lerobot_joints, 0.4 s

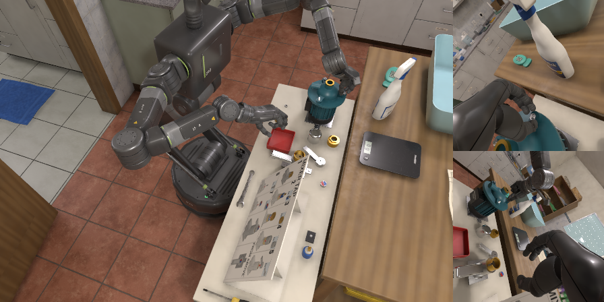R joints 110 70 -98 132 70 -39 11, 435 -156 1064, 46 8 -88, 45 84 31, 35, tips 15 22 124, 23 72 126, 6 72 125, -10 40 66, -21 39 59. L joints 114 27 -121 86 79 -90 122, 563 230 977, 0 0 -100, -42 -91 0, 14, tips 13 -31 124, 23 -59 125, 7 -61 125, -10 -41 59, -22 -41 54. Torso joints 284. Base. Camera 708 -831 1976, -33 46 -82, 85 53 -4
{"right_j1.pos": 109.5, "right_j2.pos": 69.9, "right_j3.pos": -98.2, "right_j4.pos": 132.5, "right_j5.pos": 69.8, "right_j6.pos": -38.5, "right_j7.pos": 10.8, "right_grip.pos": 37, "right_thumb_x.pos": 15.1, "right_thumb_y.pos": 21.7, "right_thumb_z.pos": 124.3, "right_index_x.pos": 23.5, "right_index_y.pos": 72.0, "right_index_z.pos": 125.9, "right_middle_x.pos": 6.0, "right_middle_y.pos": 71.9, "right_middle_z.pos": 125.3, "right_ring_x.pos": -9.8, "right_ring_y.pos": 39.9, "right_ring_z.pos": 66.4, "right_little_x.pos": -20.8, "right_little_y.pos": 39.0, "right_little_z.pos": 59.4, "left_j1.pos": 114.2, "left_j2.pos": 26.5, "left_j3.pos": -121.3, "left_j4.pos": 86.3, "left_j5.pos": 78.8, "left_j6.pos": -89.6, "left_j7.pos": 121.8, "left_grip.pos": 15, "left_thumb_x.pos": 13.5, "left_thumb_y.pos": -30.8, "left_thumb_z.pos": 124.3, "left_index_x.pos": 22.8, "left_index_y.pos": -58.7, "left_index_z.pos": 124.6, "left_middle_x.pos": 6.5, "left_middle_y.pos": -60.6, "left_middle_z.pos": 125.3, "left_ring_x.pos": -9.8, "left_ring_y.pos": -41.1, "left_ring_z.pos": 59.2, "left_little_x.pos": -21.7, "left_little_y.pos": -40.7, "left_little_z.pos": 53.6, "t1.pos": 283.6, "forward.pos": 0.0, "left.pos": 0.0, "turn_left.pos": 0.0}

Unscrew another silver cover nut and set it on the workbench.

{"right_j1.pos": 109.4, "right_j2.pos": 69.8, "right_j3.pos": -98.3, "right_j4.pos": 132.3, "right_j5.pos": 69.7, "right_j6.pos": -38.4, "right_j7.pos": 10.8, "right_grip.pos": 37, "right_thumb_x.pos": 15.3, "right_thumb_y.pos": 21.1, "right_thumb_z.pos": 124.5, "right_index_x.pos": 23.4, "right_index_y.pos": 72.0, "right_index_z.pos": 125.9, "right_middle_x.pos": 6.0, "right_middle_y.pos": 72.0, "right_middle_z.pos": 125.3, "right_ring_x.pos": -10.7, "right_ring_y.pos": 40.0, "right_ring_z.pos": 66.0, "right_little_x.pos": -21.1, "right_little_y.pos": 38.3, "right_little_z.pos": 59.5, "left_j1.pos": 116.9, "left_j2.pos": 44.4, "left_j3.pos": -121.8, "left_j4.pos": 101.3, "left_j5.pos": 67.3, "left_j6.pos": -57.3, "left_j7.pos": 73.9, "left_grip.pos": 21, "left_thumb_x.pos": 14.5, "left_thumb_y.pos": -28.8, "left_thumb_z.pos": 124.3, "left_index_x.pos": 23.8, "left_index_y.pos": -63.5, "left_index_z.pos": 125.3, "left_middle_x.pos": 6.5, "left_middle_y.pos": -64.3, "left_middle_z.pos": 125.4, "left_ring_x.pos": -9.8, "left_ring_y.pos": -40.5, "left_ring_z.pos": 65.0, "left_little_x.pos": -21.8, "left_little_y.pos": -40.6, "left_little_z.pos": 56.7, "t1.pos": 284.2, "forward.pos": -0.1, "left.pos": 0.0, "turn_left.pos": 0.0}
